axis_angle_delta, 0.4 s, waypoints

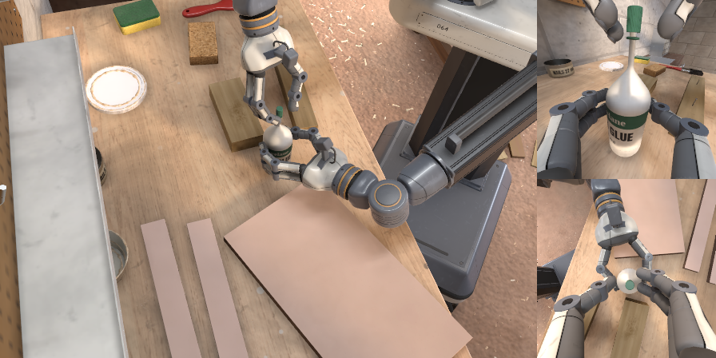R 553 -339 1052, 18 41 -89, 91 -42 0, 28, tips 0 -23 145, 12 21 147, -12 22 147. L 558 -341 960, -20 -96 -20, -98 21 0, 44, tips 0 33 145, 12 -28 146, -12 -29 146. Camera 1107 -106 1780, -49 -22 -85, -47 88 5

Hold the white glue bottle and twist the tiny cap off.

right position: 0.1 0.1 0.1; rotation: -0.17 0.13 -0.98 31.8; gripper: 2.8; thumb: 0.0 0.0 0.0; index: 0.0 0.0 0.0; middle: 0.0 0.0 0.0
left position: 0.0 -0.2 -0.2; rotation: -0.06 -0.01 1.00 23.1; gripper: 2.9; thumb: 0.0 -3.2 -1.2; index: 0.0 2.7 -1.0; middle: 0.0 2.7 -0.9
